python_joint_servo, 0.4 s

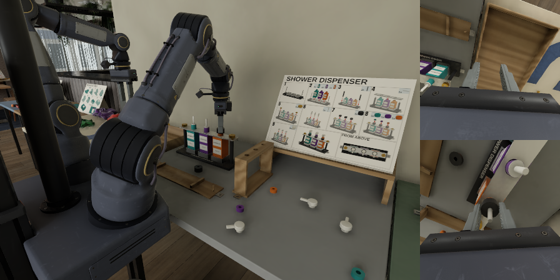R joints -25 52 -11 67 -11 68 76, 575 -57 157, 0 0 -100, 81 58 0, 33. L joints 20 1 19 104 -21 75 15, 372 299 280, 0 0 -100, -19 98 0, 38. Torso joints 516. Base. Camera -163 -608 444, 72 60 -35, 63 -77 -2
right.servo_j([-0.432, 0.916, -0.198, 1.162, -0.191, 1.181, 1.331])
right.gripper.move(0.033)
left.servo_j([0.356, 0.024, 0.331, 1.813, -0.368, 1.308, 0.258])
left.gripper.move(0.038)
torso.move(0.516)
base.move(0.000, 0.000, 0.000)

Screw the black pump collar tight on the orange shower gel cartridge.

right.servo_j([-0.529, 0.936, -0.385, 1.166, -0.030, 1.175, 2.172])
right.gripper.move(0.022)
left.servo_j([0.355, 0.023, 0.331, 1.810, -0.367, 1.312, 0.257])
torso.move(0.514)
base.move(0.000, 0.000, 0.001)
